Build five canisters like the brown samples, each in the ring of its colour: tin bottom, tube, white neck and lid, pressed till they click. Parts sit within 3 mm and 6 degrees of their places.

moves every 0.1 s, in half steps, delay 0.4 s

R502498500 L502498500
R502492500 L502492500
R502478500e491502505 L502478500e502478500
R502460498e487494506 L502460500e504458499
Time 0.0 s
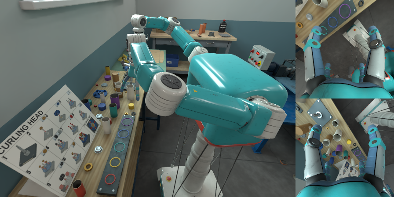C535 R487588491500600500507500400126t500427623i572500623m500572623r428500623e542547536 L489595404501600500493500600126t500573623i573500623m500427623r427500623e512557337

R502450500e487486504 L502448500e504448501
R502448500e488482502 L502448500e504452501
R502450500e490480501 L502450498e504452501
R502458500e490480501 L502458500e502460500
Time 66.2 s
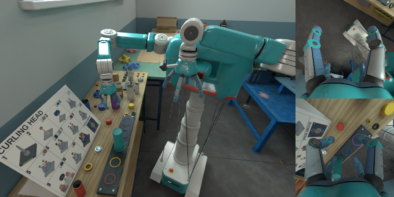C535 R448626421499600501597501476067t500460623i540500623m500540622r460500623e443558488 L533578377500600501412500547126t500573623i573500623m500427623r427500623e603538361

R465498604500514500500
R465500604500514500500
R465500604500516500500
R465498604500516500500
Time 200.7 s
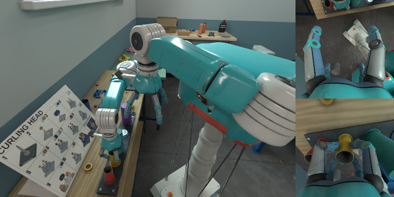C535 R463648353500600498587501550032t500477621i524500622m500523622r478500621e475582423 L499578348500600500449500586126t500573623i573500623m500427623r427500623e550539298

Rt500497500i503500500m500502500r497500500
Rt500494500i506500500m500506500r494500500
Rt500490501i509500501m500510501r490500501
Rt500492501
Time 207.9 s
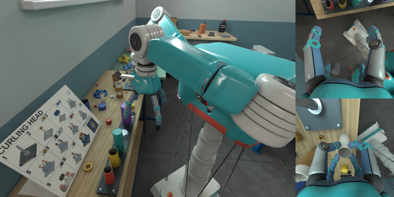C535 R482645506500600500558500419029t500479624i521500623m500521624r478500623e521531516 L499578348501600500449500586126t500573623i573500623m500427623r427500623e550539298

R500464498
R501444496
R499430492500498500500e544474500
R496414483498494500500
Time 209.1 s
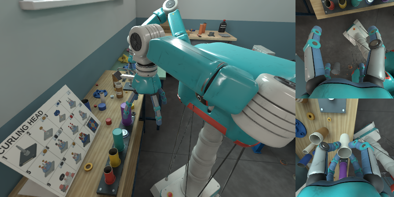C535 R479613494500600500567500426029t500479624i521500623m500521624r478500623e536521514 L499578348501600500449500586126t500573623i573500623m500427623r427500623e550539298

R478490400500470500500
R481496399500468500500
R483496397500468500500
R485496397500468500500
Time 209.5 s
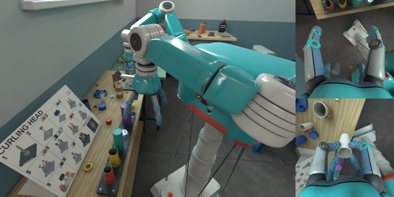C535 R473605474500600500582500442029t500479624i521500623m500521624r478500623e529524515 L499578348501600500449500586126t500573623i573500623m500427623r427500623e550539298

R485498397500470500500
R487498398498470500500e405568440
R489498396498468500500e413558426
R491496396500468502500
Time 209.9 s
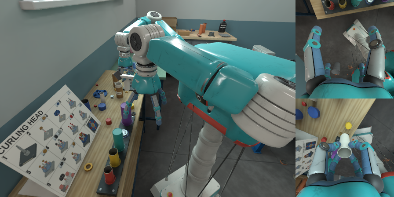C535 R469604452500600501593500463029t500479624i521500623m500521624r478500623e509537513 L499578348501600500449500586126t500573623i573500623m500427623r427500623e550539298

R493496396500468502500
R493498398500468500500
R495498399500468500500
R497496397500468500500
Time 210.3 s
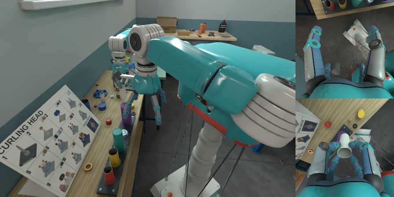C535 R466604432501600500598499483029t500479624i521500623m500521624r478500623e488552500 L499578348501600500449500586126t500573623i573500623m500427623r427500623e550539298

R499496397500468502500
R501498395498468502500
R503498398498470500500
R503500398500470500500
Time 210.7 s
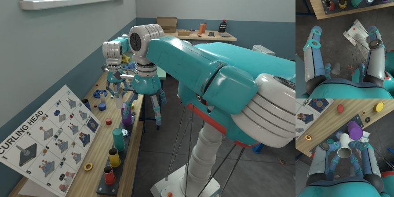C535 R463604410501600500600499507029t500479624i521500623m500521624r478500623e474561479 L499578348501600500449500586126t500573623i573500623m500427623r427500623e550539298

R505504396500468502500
R505508398498470502500
R506512402498470500500
R507520414500474500500
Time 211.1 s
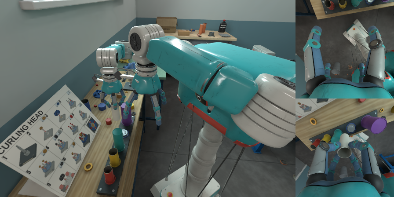C535 R463604384501600500595499532029t500479624i521500623m500521624r478500623e468564457 L499578348501600500449500586126t500573623i573500623m500427623r427500623e550539298

R507524432500480502500
R506528456498488502500
R505528476498492502500t500509496i491499497m499489495r510499496
R503522492i491499497m499489495r510499496
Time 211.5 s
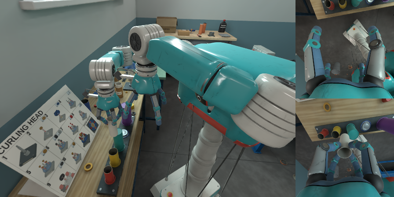C535 R463607362501600500585499553029t500479624i521500623m500521624r478500623e470565435 L499578348501600500449500586126t500573623i573500623m500427623r427500623e550539298

R502512498i491499497m499488495r510499496
R502506500i491499496m499488495r510499496
R502502502i491499496m499488495r510499496
Ri491499496m499488495r510499496
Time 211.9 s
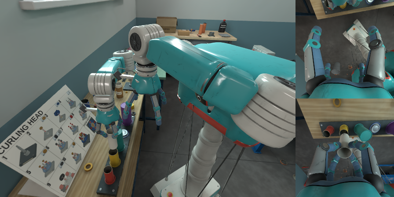C535 R464613353500600500580500560029t500479624i521500623m500522624r478500623e472567424 L499578348501600500449500586126t500573623i573500623m500427623r427500623e550539298

Ri491499496m499488495r510499496
Ri491499496m499488495r510499496
Ri491499496m499488495r510499496
R502498500i491499497m499488495r510499496
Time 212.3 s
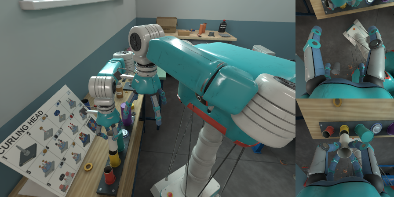C535 R464616353500600500579500561029t500479623i521500623m500522623r478500623e473568424 L499578348501600500449500586126t500573623i573500623m500427623r427500623e550539298

R498504500
R494512499500500498500
R494516499
R498514498
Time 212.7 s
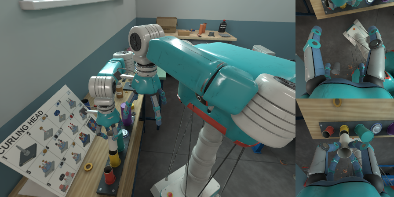C535 R464615353500600500580500561029t500479623i521500623m500522623r478500623e473568424 L499578348501600500449500586126t500573623i573500623m500427623r427500623e550539298

R502512500
R502512502
R502510502
R502508500
